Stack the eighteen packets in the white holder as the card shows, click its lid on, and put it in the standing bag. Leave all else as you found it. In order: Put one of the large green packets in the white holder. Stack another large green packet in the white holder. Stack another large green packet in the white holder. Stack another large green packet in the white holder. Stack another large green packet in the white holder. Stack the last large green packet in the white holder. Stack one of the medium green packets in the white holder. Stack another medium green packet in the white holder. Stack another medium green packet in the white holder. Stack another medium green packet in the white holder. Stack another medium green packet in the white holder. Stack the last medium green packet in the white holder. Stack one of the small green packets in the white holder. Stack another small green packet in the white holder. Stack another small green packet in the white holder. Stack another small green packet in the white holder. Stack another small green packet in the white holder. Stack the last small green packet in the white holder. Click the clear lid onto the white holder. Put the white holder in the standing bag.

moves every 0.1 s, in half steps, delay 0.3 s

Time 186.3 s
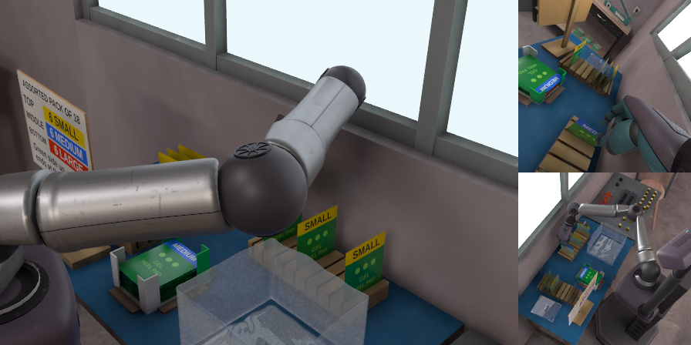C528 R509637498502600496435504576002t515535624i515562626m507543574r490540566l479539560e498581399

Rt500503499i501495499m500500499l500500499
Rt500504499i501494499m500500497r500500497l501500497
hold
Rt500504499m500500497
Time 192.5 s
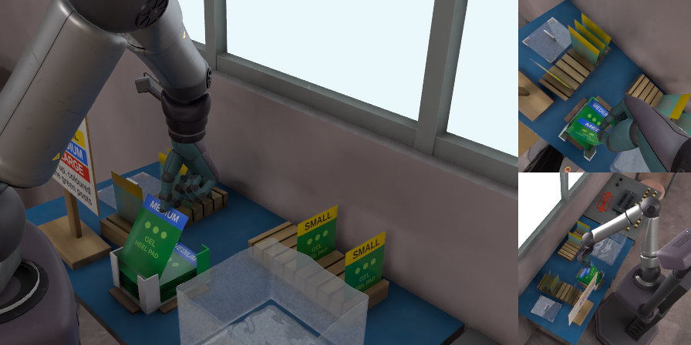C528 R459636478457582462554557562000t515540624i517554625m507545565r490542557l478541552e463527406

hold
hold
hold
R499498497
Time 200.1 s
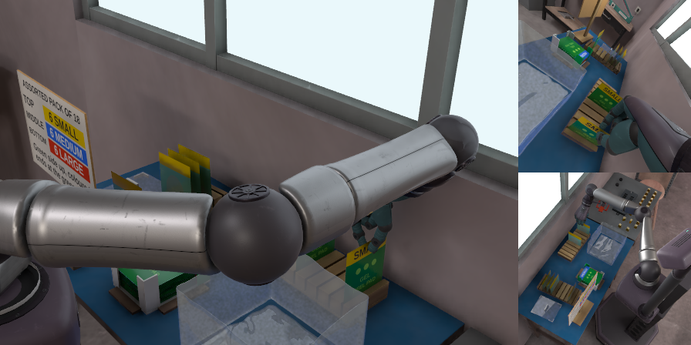C528 R542641460503600497435504576000t515536624i516555625m506543574r490540566l478539560e496586385

Rt500503500i501496499
Rt500504498i501495498m500500499r500500499
Rt501507497i501493497m500500497r500500497l500500498
hold
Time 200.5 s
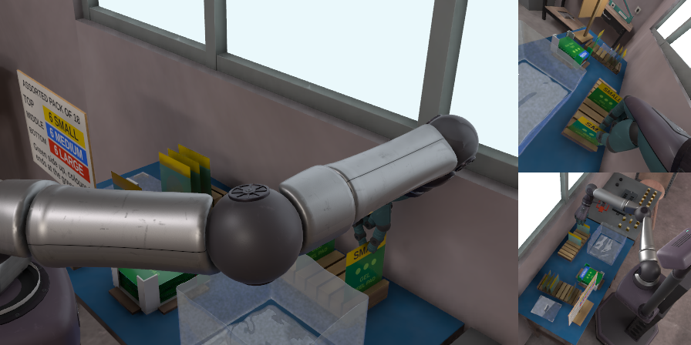C528 R542641460503600497435504576000t515537625i516554626m506544574r490540566l479539560e496586385

Rt501508498i501493498m500500497r500500497l501500497
Rm500500497r500500497
Rt500507498m500500497r500500497l501501497
R498496499m500500497r500500497
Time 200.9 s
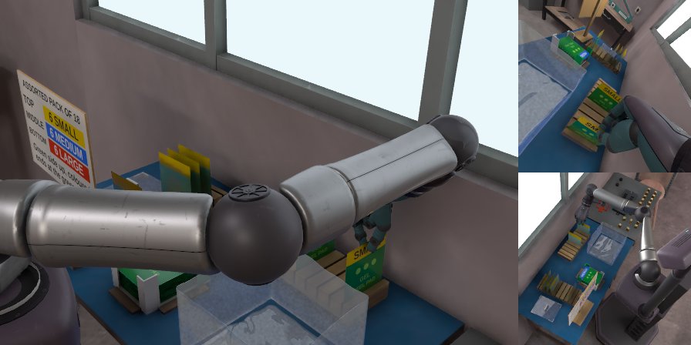C528 R542641460503600497435504576000t515538624i517553625m506544572r490540564l479539558e496586385

R498486499
R497472501t501507498m500500497r500501498l500501498e499496502
R497446501
R495424502
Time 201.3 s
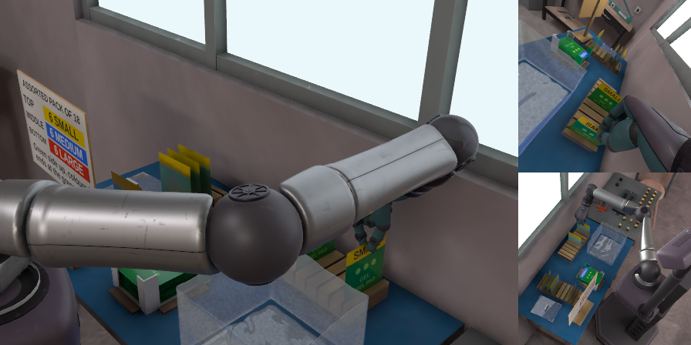C528 R542641460503600497435504576000t515538624i517553626m506544568r490540560l479540555e496586385

R488400510500504500500m500501499r500501499l500501499
R476388519496510500500
R458394537491522501500e486438508
R439406554486532503500r499501499
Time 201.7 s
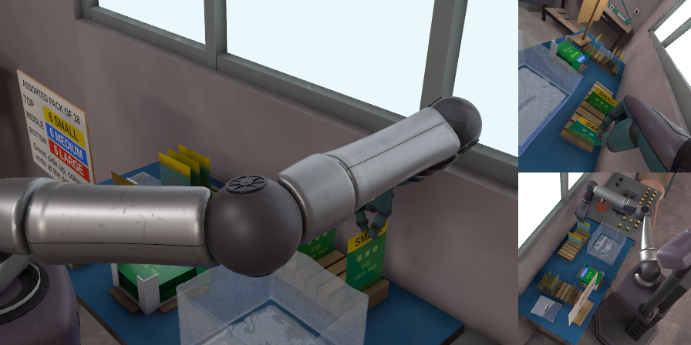C528 R542633461503600497435504576000t515538624i517553626m506544565r490541559l479541553e495584385

R426422566484540502500
R420430570481544504500
R417436571480546503500
R418442569480546503500
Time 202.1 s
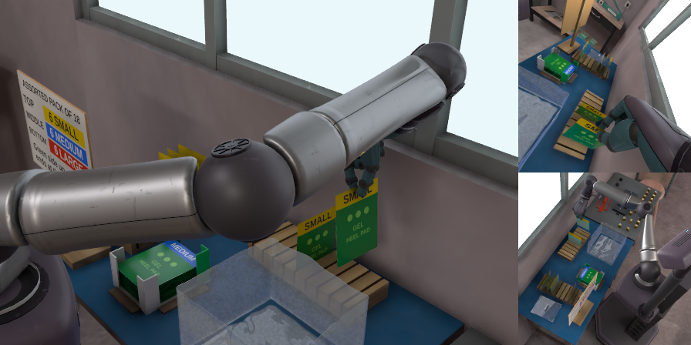C528 R535617467501600492444507583000t515539624i517553626m506545565r490542558l479541552e493574386

R415450566481546504500e472430528
R413458559482546502500e468432526
R412468552482546502500e467434526
R411476547482546502500e462432526
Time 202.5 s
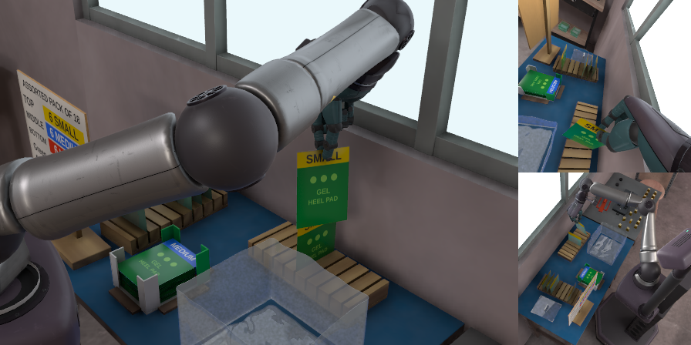C528 R522607477496598481466517592000t515539624i517553626m506545565r490542558l478541552e489562389

R408486540481546504500e460434525
R405496534481546504500e457436524
R405508525480546503500e455440523
R403518518480548503500e453442523
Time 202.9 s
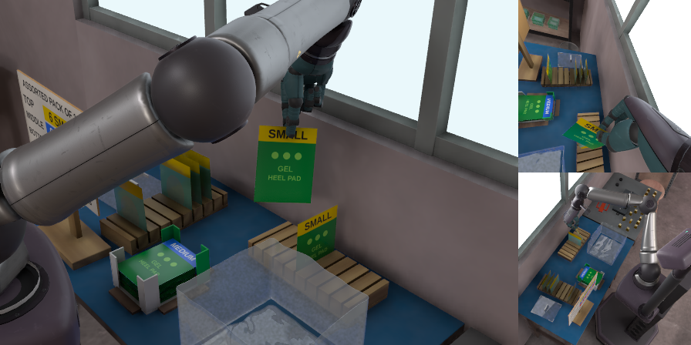C528 R509602486489596473489526596000t515539624i517553626m506545565r490542558l478541552e484551393

R401528513480548501500
R399536506482546502500
R397544501482546502500
R396550497481546504500
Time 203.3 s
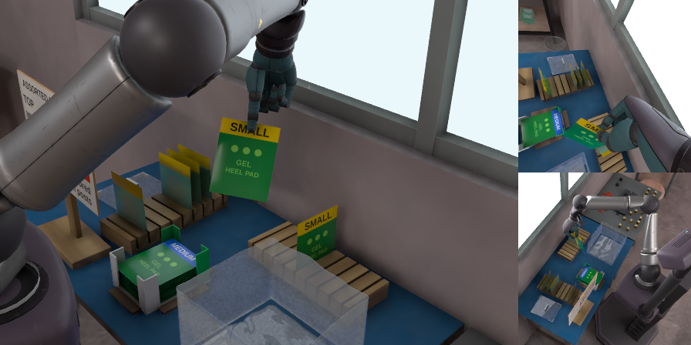C528 R493603490480592466513537592000t515539624i517553626m506545565r490542558l478541552e477541397

R395556494480546503500e451458533
R398560493480546503500e456464537
R409568493484540502500e468474539
R426574493487534501500e483484538
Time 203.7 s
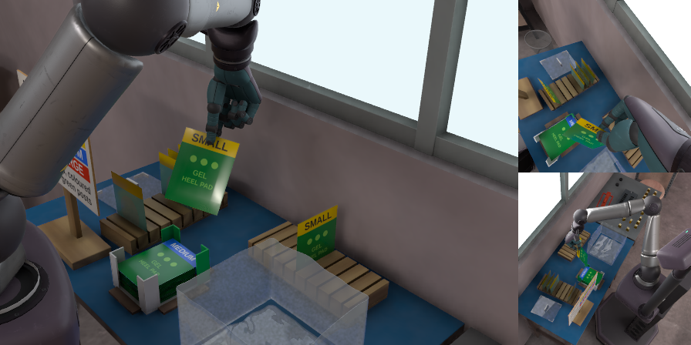C528 R477610490470588463534546582000t515539624i517553626m506545565r490542558l478541552e468532401

R451568494
R472554496496512500500
R488532498
hold
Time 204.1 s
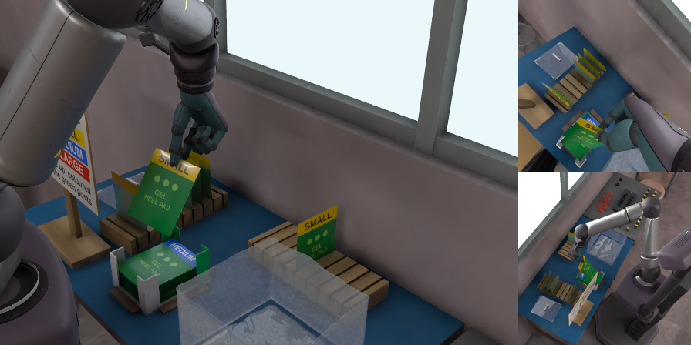C528 R462621490461584463550553568000t515539624i517553626m506545565r490542558l478541552e462527407

hold
hold
hold
Rt503507498
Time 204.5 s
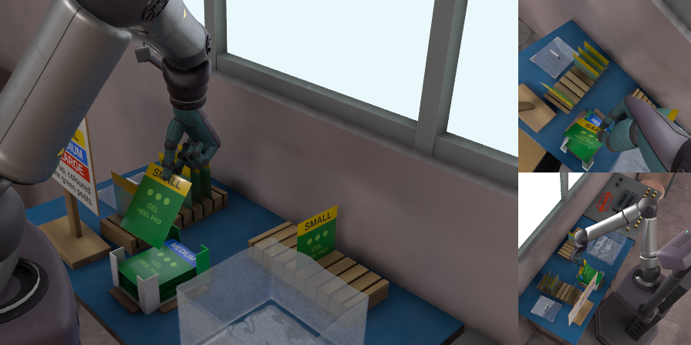C528 R460626490459584463552554566000t515539624i517553626m506545565r490542558l478541552e463527410

hold
R501498496
hold
hold
R500500496
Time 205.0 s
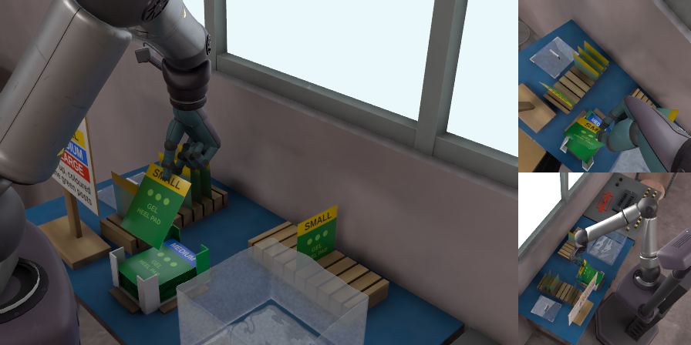C528 R460626490459584463552554566000t516539624i517553626m506545565r490542558l478541552e463527410

hold
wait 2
R507506488506498500500
R515514478511496500500
R523528462513496501500
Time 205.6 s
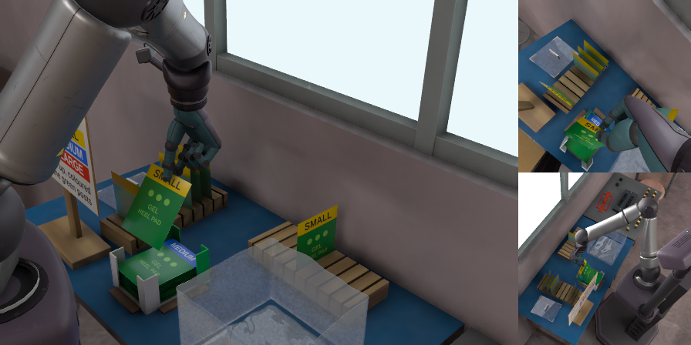C528 R460626489460584463552554566000t516539624i517553626m506545565r490542558l478541552e463527410

R526538454
R516540457
R505532465
R493522474
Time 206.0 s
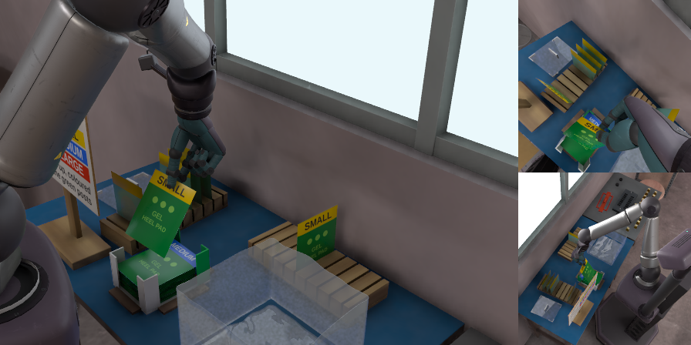C528 R463629486460585466551551569000t516539624i517553626m506545565r490542558l478541552e463528406

R486512480
R479506483
R473500487
R473500487498502499500t501507498
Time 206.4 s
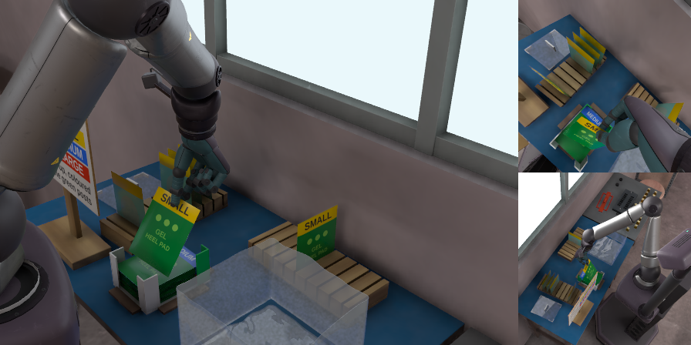C528 R464634481460586467551551570000t516539624i517553626m506545565r490542558l478541552e464528403

R478500485495508496500e480488501
R481502482492516493500e470482510
R484504481489522489500e460474521
R487506484487524489500
